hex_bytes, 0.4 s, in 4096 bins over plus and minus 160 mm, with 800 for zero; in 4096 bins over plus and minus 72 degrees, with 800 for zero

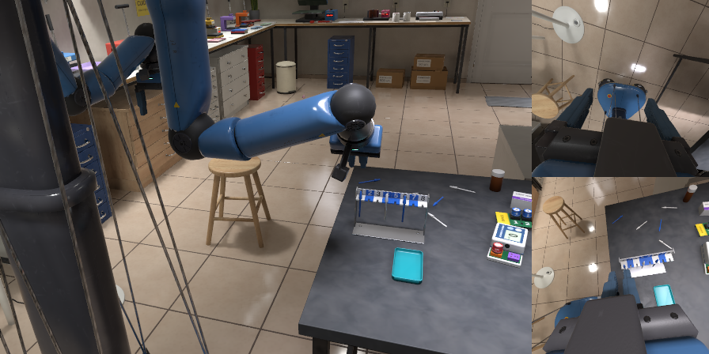R 182 367 865, 20 72 67, 95 2 -30, 13. L -347 370 1317, 0 100 0, 97 0 -23, 94. Base. Camera 581, -2 42 91, 100 4 0

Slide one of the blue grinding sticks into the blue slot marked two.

7E08027C17DC81E7F9DC8800800800800800800000800800800
